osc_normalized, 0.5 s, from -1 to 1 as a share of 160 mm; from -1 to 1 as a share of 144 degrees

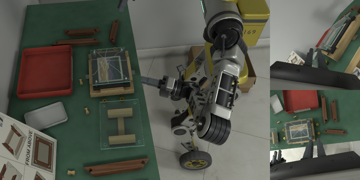R 434 -69 1114, 35 8 -93, 21 -98 0, 13. L 338 200 959, 97 -24 9, -1 -38 -92, 14. Base. Camera 373 918 1834, 0 -61 -80, -100 0 0

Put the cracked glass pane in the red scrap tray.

[-0.059, 0.004, 0.087, 0.003, -0.014, 0.075, 0.77, 0.240, -0.621, -0.229, 0.134, 0.006, 0.081, 0.74, 0.000, 0.000, 0.000]
